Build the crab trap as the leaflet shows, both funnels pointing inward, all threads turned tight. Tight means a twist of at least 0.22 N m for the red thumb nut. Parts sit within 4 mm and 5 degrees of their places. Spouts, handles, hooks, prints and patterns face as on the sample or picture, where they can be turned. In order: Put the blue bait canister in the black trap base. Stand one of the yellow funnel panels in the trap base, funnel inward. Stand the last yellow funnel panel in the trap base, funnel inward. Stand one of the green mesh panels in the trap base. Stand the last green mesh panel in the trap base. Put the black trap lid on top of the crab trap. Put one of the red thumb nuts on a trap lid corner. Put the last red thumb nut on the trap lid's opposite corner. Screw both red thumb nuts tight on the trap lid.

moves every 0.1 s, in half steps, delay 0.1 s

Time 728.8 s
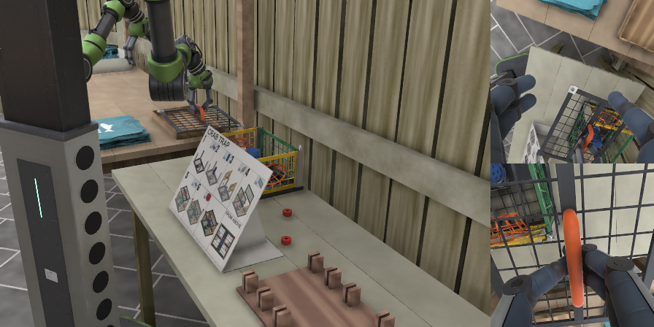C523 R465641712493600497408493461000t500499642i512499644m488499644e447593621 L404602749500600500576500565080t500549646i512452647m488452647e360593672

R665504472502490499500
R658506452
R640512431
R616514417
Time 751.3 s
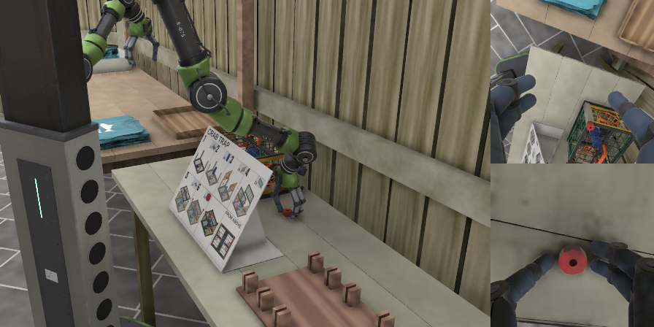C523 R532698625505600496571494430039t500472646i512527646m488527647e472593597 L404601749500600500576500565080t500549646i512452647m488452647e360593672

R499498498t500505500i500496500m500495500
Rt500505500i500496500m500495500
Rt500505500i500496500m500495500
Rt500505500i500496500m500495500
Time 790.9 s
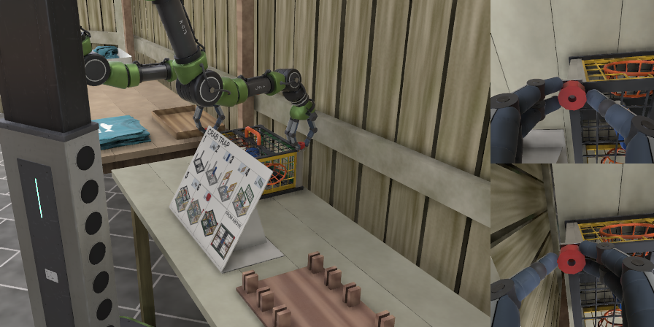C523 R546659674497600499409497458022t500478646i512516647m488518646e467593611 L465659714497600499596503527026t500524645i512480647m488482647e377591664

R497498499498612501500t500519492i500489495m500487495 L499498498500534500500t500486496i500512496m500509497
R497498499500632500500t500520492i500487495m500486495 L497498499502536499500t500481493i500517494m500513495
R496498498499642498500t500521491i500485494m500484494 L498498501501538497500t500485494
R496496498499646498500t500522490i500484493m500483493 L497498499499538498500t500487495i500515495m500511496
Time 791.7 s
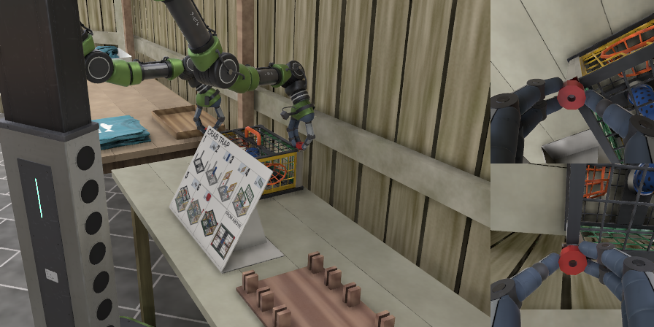C523 R546659674499600504459496591020t500480644i512515646m488518646e480582628 L466659714497600501599503484020t500520644i512482647m488484646e379590667

R498496497497624499500 L497498499500534500500t500482492i500519493m500514494
R498494497498580501500 Lt500487495i500515495m500510496
Lt500486495m500511496
Lt500484494i500517494m500512495
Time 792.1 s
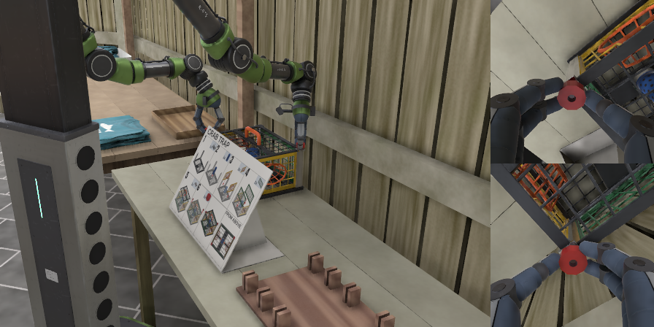C523 R546659674501600503514497599020t500480644i512516646m488518646e488575633 L466659714497600501595503469020t500520644i512482647m488484646e380589668

Lt500482493i500518493m500514495
Lt500481492i500519492m500515494
L498498501499506498500
L497498499500516500500
L497498499500538500500
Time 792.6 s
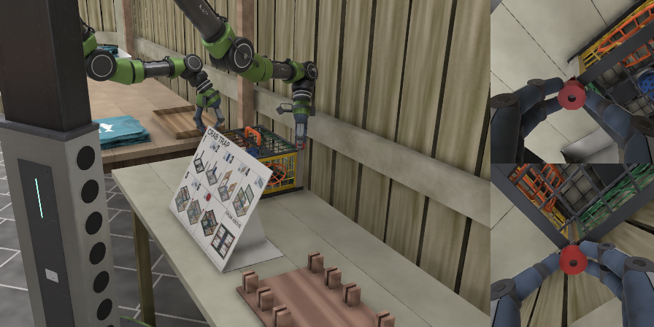C523 R546659674500600503515497599020t500480644i512516646m488518646e488575633 L466659714498600501594502467020t500520644i512482646m488484646e381588669

L497498499500572500500
L497498499500582500500
Rt500520492m500481493 L497496499499560498500
hold
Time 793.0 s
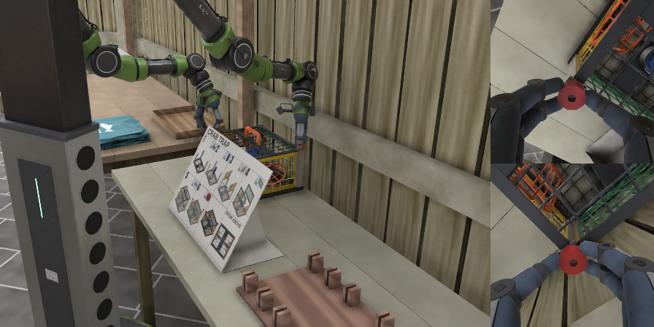C523 R546659674500600503515497599020t500480644i512516646m488518646e488575633 L465659714498600502576503435020t500520644i512482646m488484646e385585673

hold
hold
hold
L499498498500512500500
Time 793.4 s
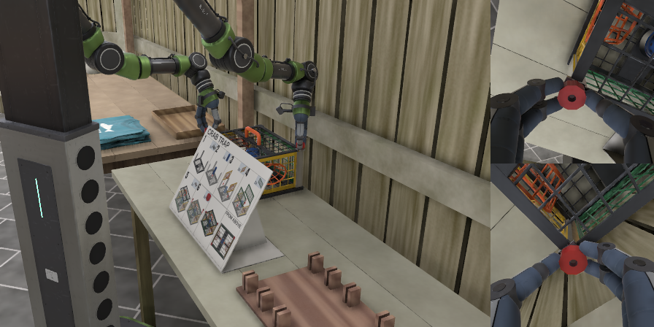C523 R546659674500600503515497599020t500480644i512516646m488518646e488575633 L465659714498600501571502430020t500520644i512482646m488484646e386585674

L499498498500528500500
L497498499500560500500
L497498499500584500500
L499496498500572500500
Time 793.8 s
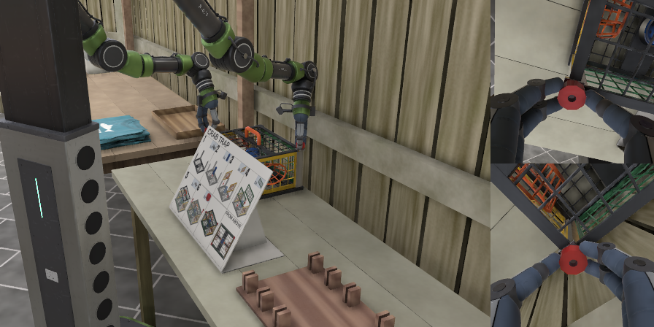C523 R546659674500600503515497599020t500480644i512516646m488518646e488575633 L465659714499600502548503412020t500520644i512482646m488484646e390581677

hold
hold
hold
hold
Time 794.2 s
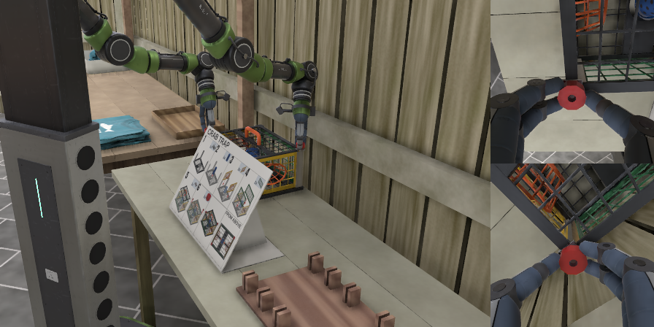C523 R546659674500600503515497599020t500480644i512516646m488518646e488575633 L465659714499600502532502405020t500520644i512482646m488484646e393579679

L499498498500512500500
L499498498500524500500
L499498498500540500500
L499498498500548500500
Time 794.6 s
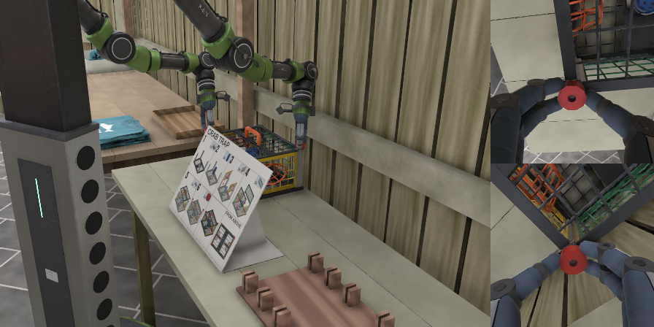C523 R546659674500600503515497599020t500480644i512516646m488518646e488575633 L465659714499600502521502402020t500520644i512482646m488484646e395577680

L499496498500540500500
hold
hold
hold
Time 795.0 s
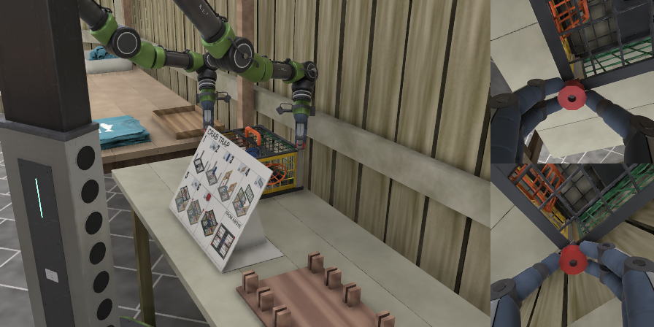C523 R546659674500600503515497599020t500480644i512516646m488518646e488575633 L465659714499600502503502400020t500520644i512482646m488484646e399573682

hold
L496498498
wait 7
R498496497500498500500t500514495i500488495m500486495 Lt500486495i500514495m500510496
R498496497500496500500t500504499i500496499m500496499 L499498498500496500500t500496499i500504499m500503499
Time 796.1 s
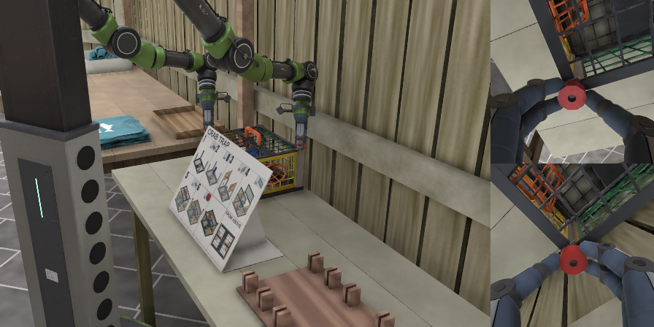C523 R546659674500600503515497599020t500480644i512516646m488518646e488575633 L465659714499600502503502400020t500520644i512482646m488484646e398574682

R498496497500494500500t500499500i500501500m500501500 L499498498500494500500t500501500i500499500m500499500
R498496497500490500500t500498500i500502500m500502500 L499498498500490500500t500502500i500498500m500498500
R499498498500486500500t500497500i500503500m500503500 L499498498502488499500t500503500i500497500m500497500
R499498498500476500500t500497500m500503500 L499498498501478497500m500497500
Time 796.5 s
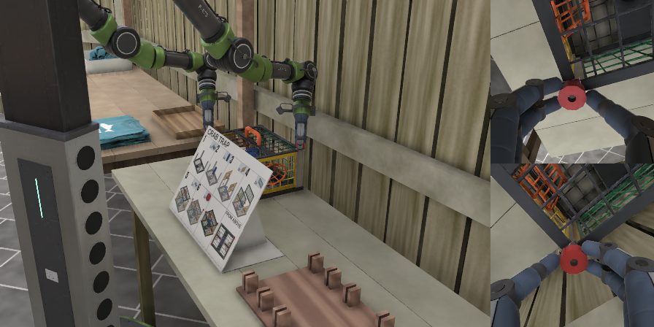C523 R546659674500600503510497599026t500478645i512520647m488521647e488575633 L465659714499600503508503400025t500523644i512480646m488482646e398574681

R500498500500440500500i500502500 L497498499500448500500t500502500i500498500
R498498501502400499500t500500499 L497498499500416500500t500500499
R495498499502370499500t500501500 L495498499500392500500t500498500
R496496498502358499500i500503500m500501500 L495498499501382497500t500498500i500499500m500499500
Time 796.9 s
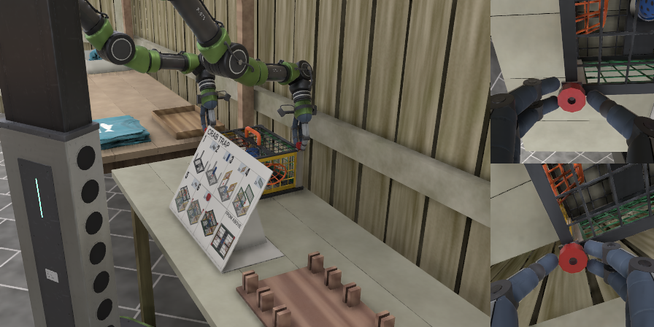C523 R546659674498600503462496593029t500476644i512522647m488523647e481581628 L466659714498600503547503412028t500524644i512478647m488479646e391581677

R495496496499356498500t500499501 L496496498501380497500t500499500
R496496498499356498500m500501500 L498498497499380498500
R497498499499356498500 L499498498499382498500
R500498500501356497500t500499500 L498500501500382500500
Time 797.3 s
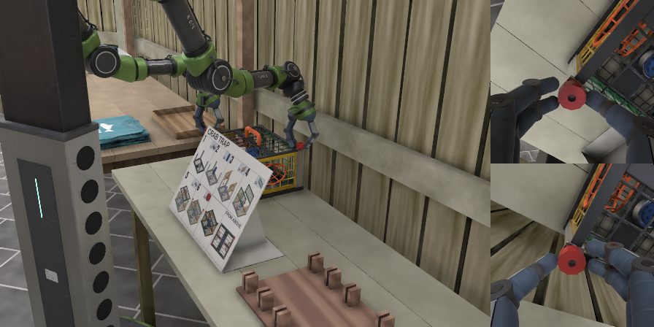C523 R546659674496600501405496532032t500476645i512524647m488524647e471589618 L465659714497600501593503465028t500523644i512477647m488479646e381588669

R500498500501362497500t500499500 L498498501502386499500
R499498498503370498500t500499500 L499498498502392499500
R499496498502402496500 L499496498501418497500
R501496497502444496500 L499498498501454497500
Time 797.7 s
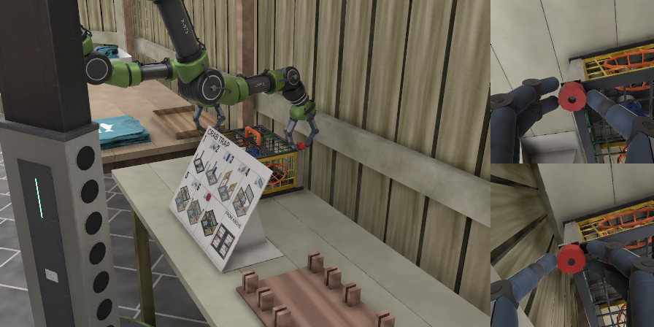C523 R546659674497600499410496458033t500474645i512524647m488524647e467593611 L466659714497600499596503527028t500523644i512477647m488479646e378591664

hold
R498498501500494500500 Li500499500m500499500
Lm500498500
R497498499
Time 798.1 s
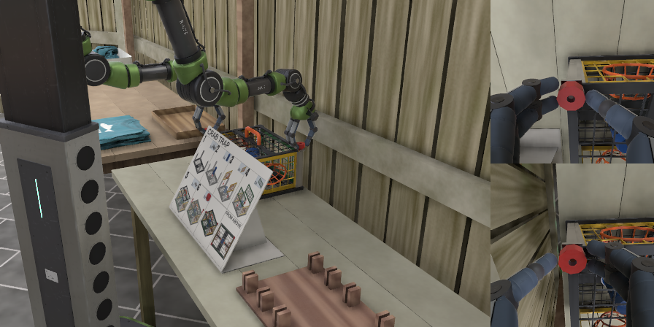C523 R546659674498600499414497449033t500474645i512524647m488524647e467593610 L466659714498600499594502534029t500523644i512477647m488478646e377591663

Rt500501500i500498500m500498500 Lt500502502i500502500m500501501
R498498497500502500500t500505500i500494500m500495500 Lt500498502i500505500m500504501
R496498498m500495500 L496498498500502500500m500504500
R497498499500504500500t500505500i500494500m500495500 Lt500495500i500505500m500506500
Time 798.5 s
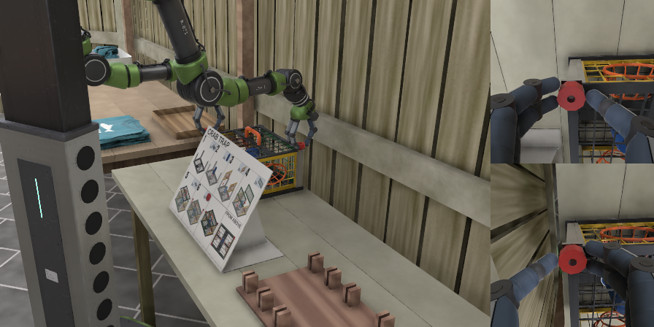C523 R546659674497600499414497449026t500478645i512520647m488521647e467593610 L466659714498600499594502534026t500523646i512480647m488480647e377591663

R497498499500504500500t500499500i500494500m500495500 L497498499500504500500t500499500i500505500m500506500
R497498499500508500500t500499500i500494500m500499500 L497498499500508500500t500497499i500501500m500501500
R497498499500514500500t500502499i500498499m500498499 L497498499500514500500t500488496i500507497m500507497
R497498499500542500500t500513496i500493497m500492497 L499498498500520500500t500479491i500514494m500514494
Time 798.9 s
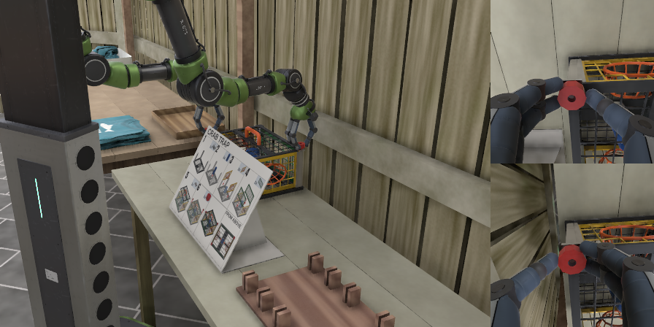C523 R546659674497600499412497453024t500477646i512516647m488519647e467593610 L466659714498600499596503530023t500522646i512482647m488482647e377591663

R497498499500580500500t500519493i500489495m500486495 L499498498500528500500t500475488i500518492m500518492
R497498499500612500500 L497498499500532500500t500476489i500517493
R496498498499632498500t500518493i500487495m500485495 L496496498499536498500t500477490
R496496498499642498500t500520492i500485494m500484494 L496496498499538498500
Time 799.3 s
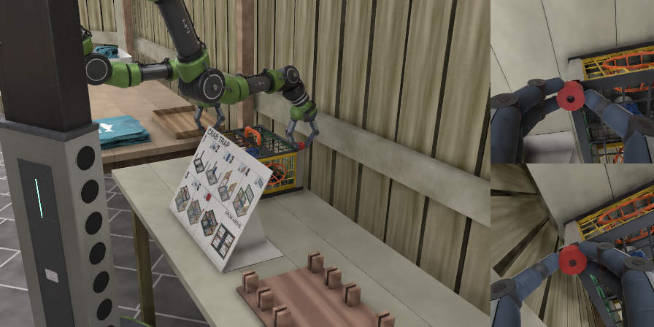C523 R546659674496600501400496507020t500480645i512515646m488518646e469591615 L466659714497600500599503512020t500520645i512483646m488482646e378591665

R496496498499646498500t500522490i500484493m500482493 L496496498499538498500
R496496498499646498500 L496496498500538500500
R496496498497646499500t500522491 L496496498500538500500
R497496499498646501500 L496496498500540500500
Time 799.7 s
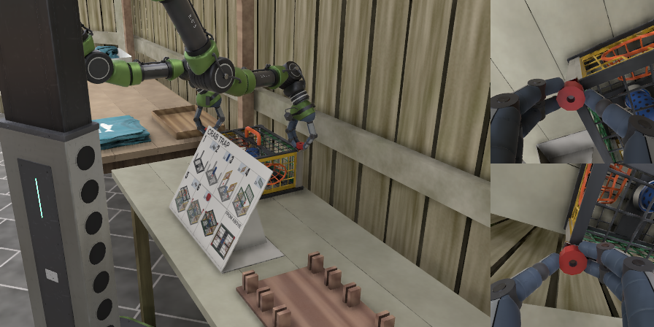C523 R546659674498600504440496580019t500480644i512515646m488518646e477585625 L466659714497600500599503489020t500520645i512483646m488482646e379590666

R497496499498648501500 L496496498499540498500
R498494497498626501500 L496496498499534498500
R498494497497580502500
R498494497498536501500
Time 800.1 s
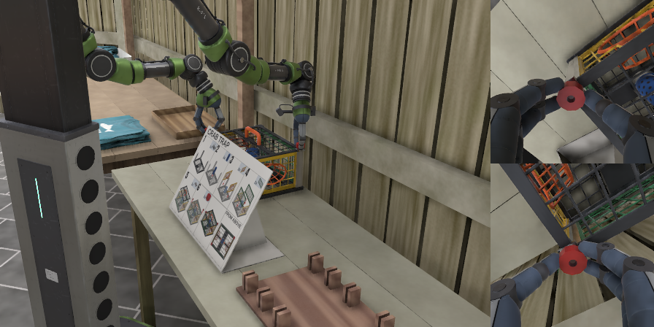C523 R546659674501600503510497599019t500481644i512515646m488518646e487575633 L466659714498600500595502470020t500520645i512483646m488482646e380589668

L496496498500502500500
hold
hold
L495496499500512500500
L495496499500526500500
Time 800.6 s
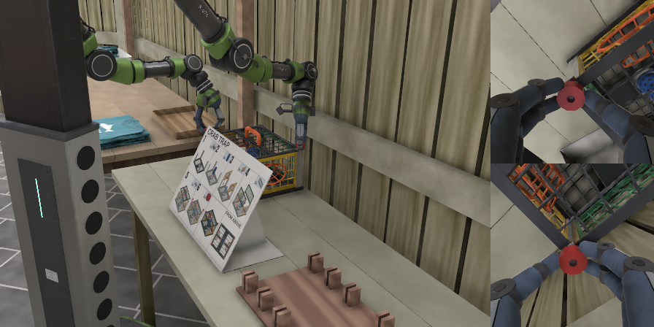C523 R546659674501600503514497599019t500481644i512515646m488518646e488575633 L466659714498600501595503469020t500520645i512483646m488482646e381589669

L495498499500560500500
L496496498500584500500
L496496498499572498500
L497496499499542498500
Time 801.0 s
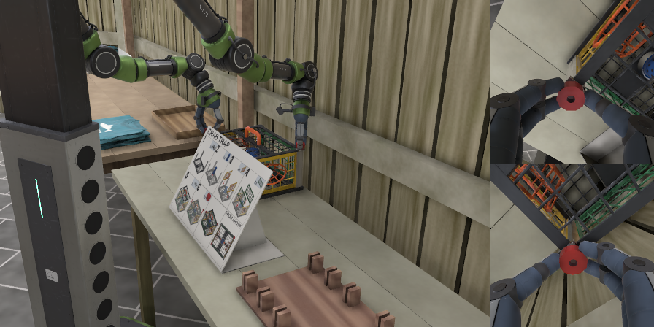C523 R546659674501600503514497599019t500481644i512516646m488518646e488575633 L466659714498600502578503438020t500520645i512483646m488482646e385585673

hold
hold
Lt500483494i500513495m500514494
Lt500485495i500512496m500514495
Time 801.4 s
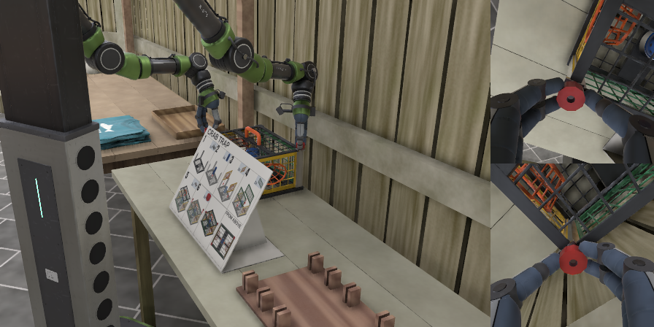C523 R546659674501600503514497599019t500481644i512516646m488518646e488575633 L466659714498600502571502429021t500520645i512483646m488482646e386584674

hold
Lt500484494
L496494500
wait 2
Lt500481493i500513495m500515494
Lt500479491i500515494m500517493
Lt500477490i500517493m500518492
L496494498500506500500
L496494498500516500500
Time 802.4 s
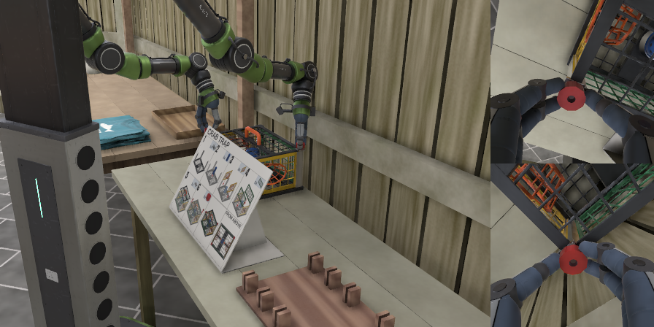C523 R546659674501600503514497599019t500481644i512516646m488518646e488575633 L466659714498600501570502429021t500520645i512483646m488483646e386584674

L496496498500542500500
L496496498500576500500
L496494498500582500500
L496494498500558500500
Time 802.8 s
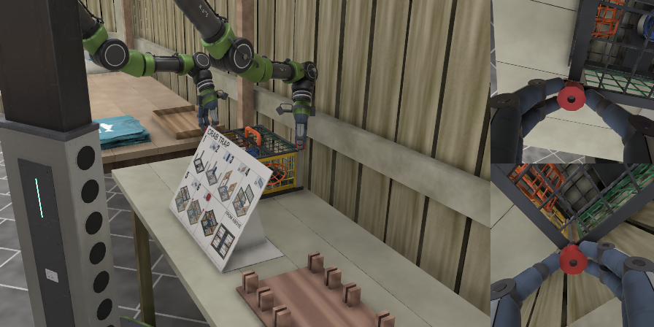C523 R546659674501600503514497599019t500481644i512516646m488518646e488575633 L466659714499600502542503409021t500520645i512483646m488482646e391580678

hold
Lt500480492i500515494m500517494
Lt500484495i500512496m500513496
Lt500483494m500514495
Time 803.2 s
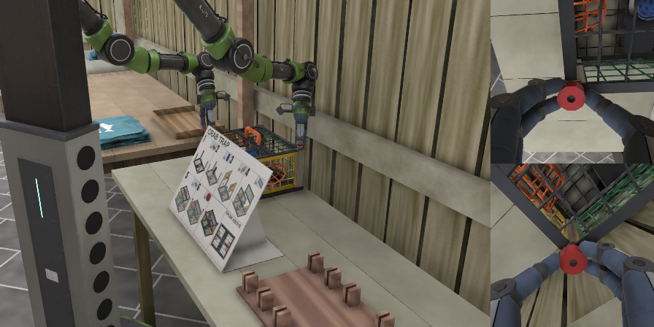C523 R546659674501600503514497599019t500481644i512516646m488518646e488575633 L466659714499600502532502405021t500520645i512483646m488482646e393579679

L497494499500506500500t500484494m500513495
L496496500500516500500
L496496500500532500500
L495496499500546500500
